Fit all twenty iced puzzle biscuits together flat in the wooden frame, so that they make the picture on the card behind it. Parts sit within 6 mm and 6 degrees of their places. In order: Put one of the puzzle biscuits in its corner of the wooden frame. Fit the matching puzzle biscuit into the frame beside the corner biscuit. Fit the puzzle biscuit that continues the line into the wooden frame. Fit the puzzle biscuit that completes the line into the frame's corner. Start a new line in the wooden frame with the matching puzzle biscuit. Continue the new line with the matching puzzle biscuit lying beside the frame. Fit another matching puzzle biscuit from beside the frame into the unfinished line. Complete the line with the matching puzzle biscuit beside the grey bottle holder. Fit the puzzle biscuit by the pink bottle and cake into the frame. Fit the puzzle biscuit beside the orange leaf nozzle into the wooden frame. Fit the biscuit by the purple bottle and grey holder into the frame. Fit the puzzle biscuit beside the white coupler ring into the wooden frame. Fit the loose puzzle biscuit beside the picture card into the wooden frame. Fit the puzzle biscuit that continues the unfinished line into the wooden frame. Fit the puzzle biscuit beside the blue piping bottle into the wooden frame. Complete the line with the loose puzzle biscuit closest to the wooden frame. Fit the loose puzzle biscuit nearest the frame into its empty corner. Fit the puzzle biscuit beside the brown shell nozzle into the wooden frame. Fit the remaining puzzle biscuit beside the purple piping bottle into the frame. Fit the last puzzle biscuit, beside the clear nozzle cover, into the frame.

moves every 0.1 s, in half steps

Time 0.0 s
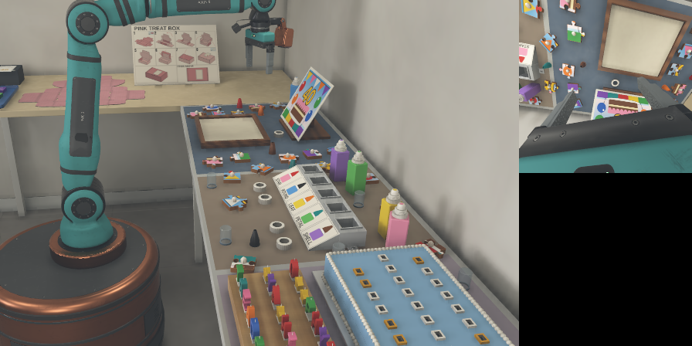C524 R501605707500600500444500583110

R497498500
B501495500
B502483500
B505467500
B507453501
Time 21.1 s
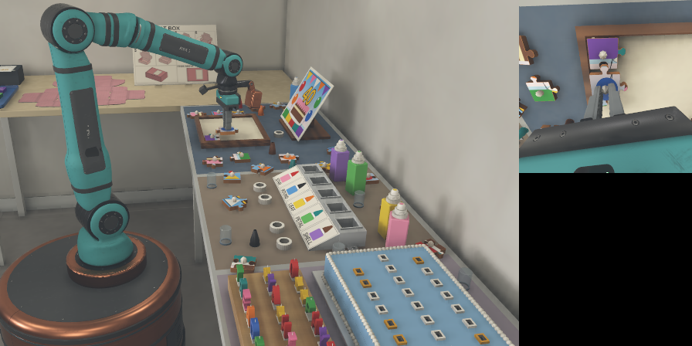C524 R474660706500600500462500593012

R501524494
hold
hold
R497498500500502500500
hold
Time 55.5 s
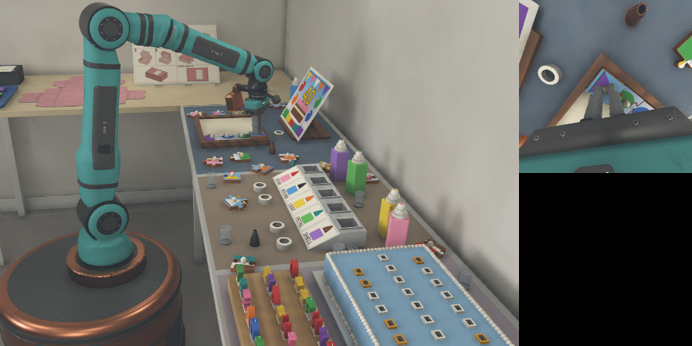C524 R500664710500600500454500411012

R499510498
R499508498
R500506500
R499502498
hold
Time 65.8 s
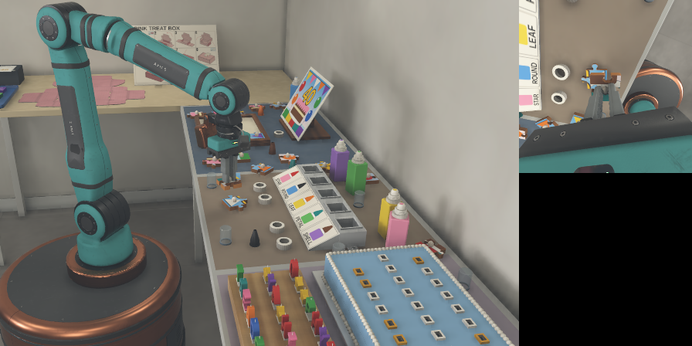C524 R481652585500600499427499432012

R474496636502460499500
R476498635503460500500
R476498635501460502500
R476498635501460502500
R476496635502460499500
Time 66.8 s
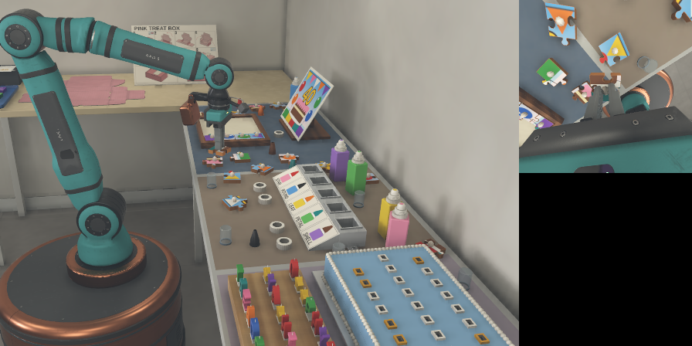C524 R471652643500600499478499402012

R476500635503462500500
R476500635503462500500
R476502635503464500500
R476502635503464500500
R477504637501464502500
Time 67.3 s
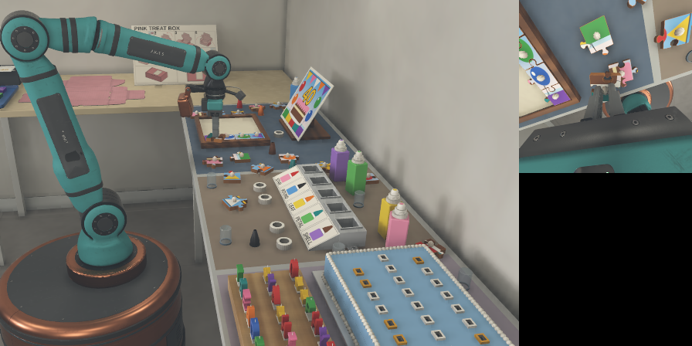C524 R466652673500600499506499400012

R477504637501464502500
R477506637503466500500
R477508634503468500500
R478510628503470500500
R479514620501474502500
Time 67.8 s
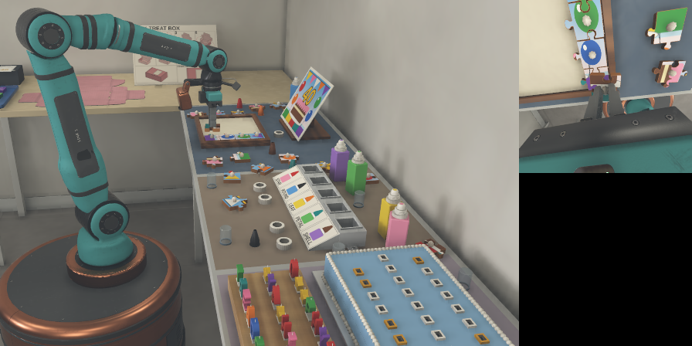C524 R461654702500600499531499405012

R482522600503478500500
R487530577502484499500
R493534545502490499500
R497534520
R499524506
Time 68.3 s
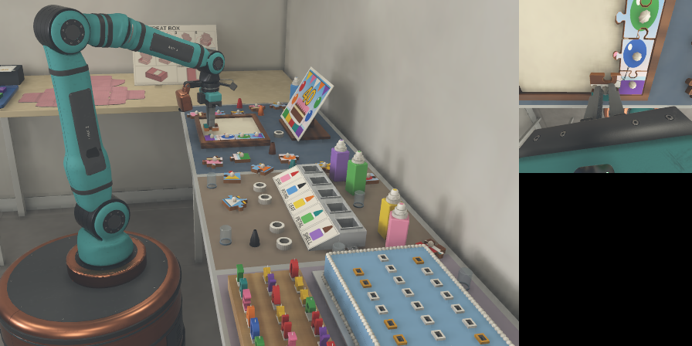C524 R458661717500600499542499409012

hold
hold
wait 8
R500498497
hold
hold
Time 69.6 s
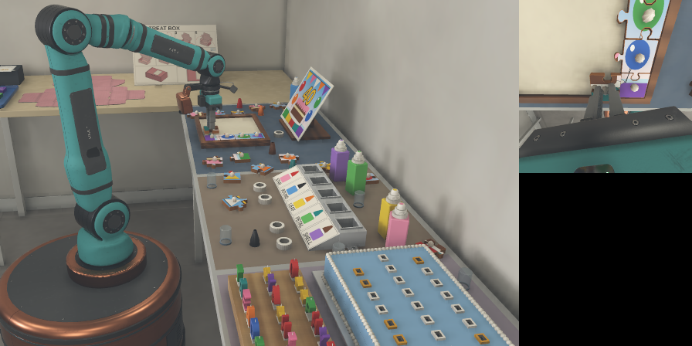C524 R458662717500600500542500409012

hold
R499498498
R498500497
R496504495
R496506495
R498508497
R499510498
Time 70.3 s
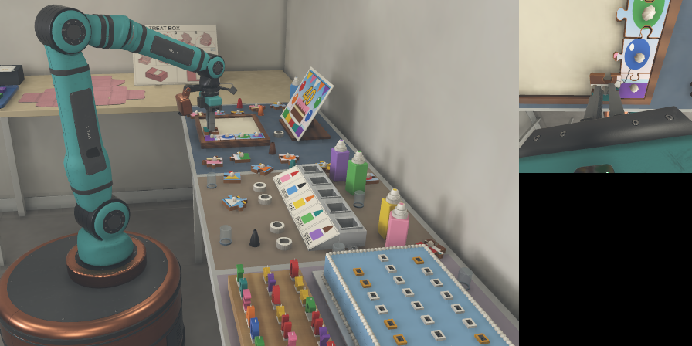C524 R458664716500600500542500409012

R499510498
R499510498
R499508498
R499508498
hold
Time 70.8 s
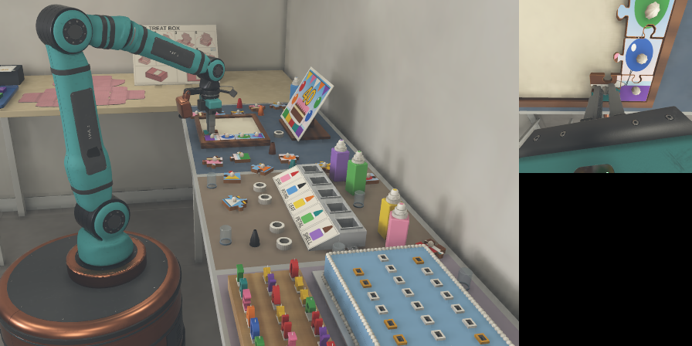C524 R458666716500600500542500409012

R499502498
hold
hold
R499500498500500500515
hold
hold
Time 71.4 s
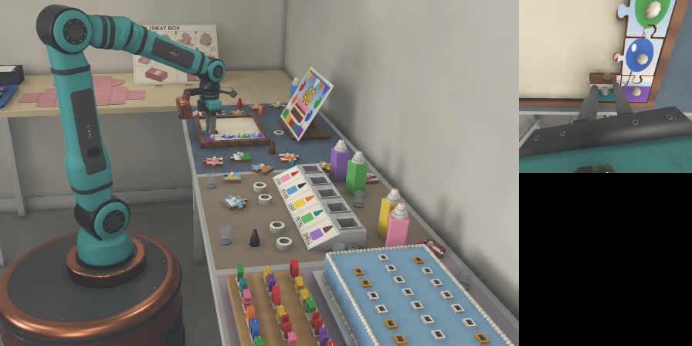C524 R458667716500600500542500409027

hold
R497488500
R497470500
R494452512
R489440533
R482444563
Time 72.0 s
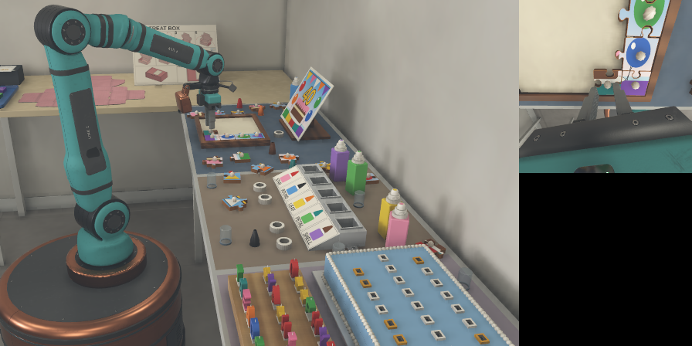C524 R457660718500600500541500409027

R474458592
R466472612
R463482622501498502500
R463490625
R463494625
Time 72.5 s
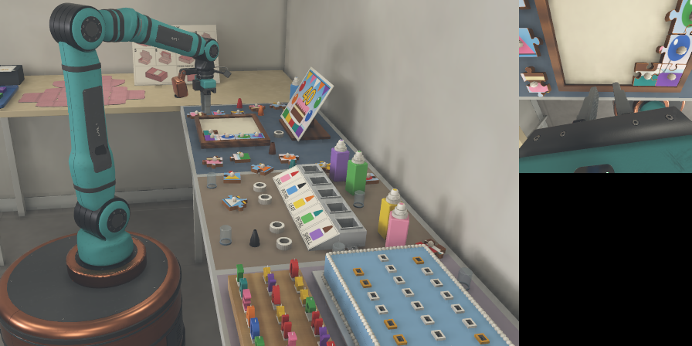C524 R451654741500600499542499409027

R461498626
R460500624
R462502620503498500500
R466504612
R470508600
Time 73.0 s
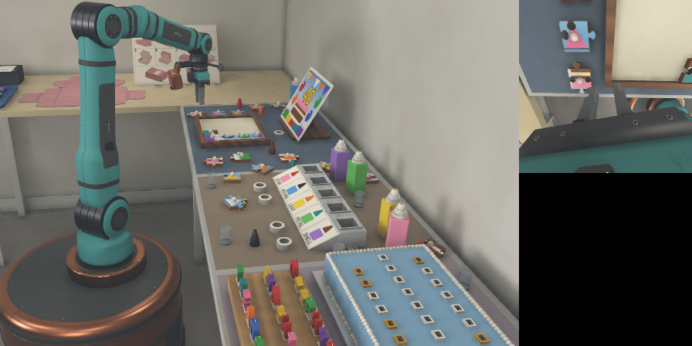C524 R443654768500600499543500410027

R475512583
R481520559
R491524532
R496524511
hold
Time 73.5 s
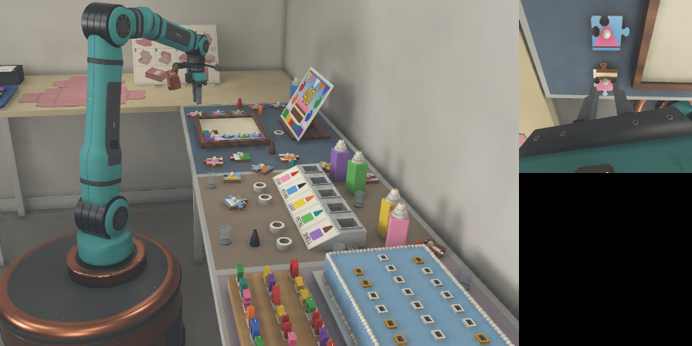C524 R439659781500600500543500410027

hold
hold
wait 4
R496508498
R493518498
R493528498
